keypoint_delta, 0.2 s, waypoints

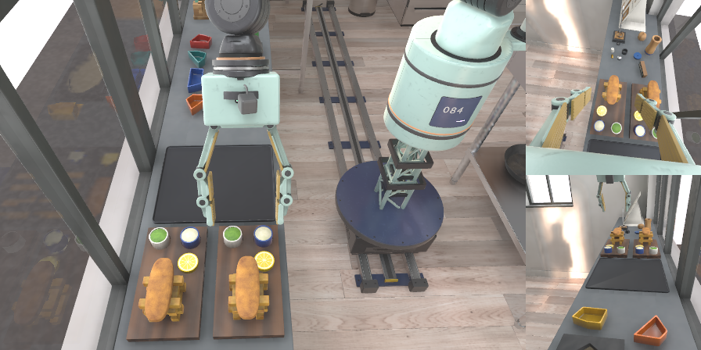R -29 550 378, 2 85 -52, -100 0 -3, 110. Camera 793, 0 76 64, 100 -1 0

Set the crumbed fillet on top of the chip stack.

done
